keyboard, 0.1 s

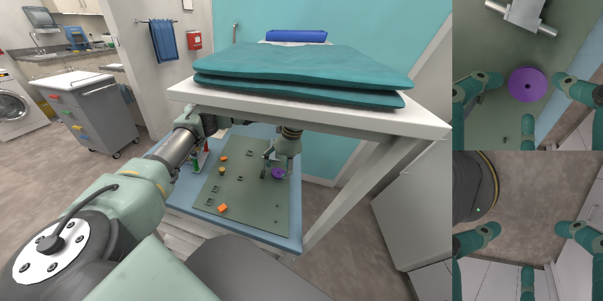R 481 425 -160, 0 100 0, 81 0 -59, 70, tips 0 -43 147, 38 22 147, -37 21 147. L 206 429 406, 0 100 0, 83 0 56, 64, tips 0 40 147, 35 -20 146, -35 -20 146. Base. Head 34 40. Camera 481, 0 65 76, 100 0 0

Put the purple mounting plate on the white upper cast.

R> x1 L> f3
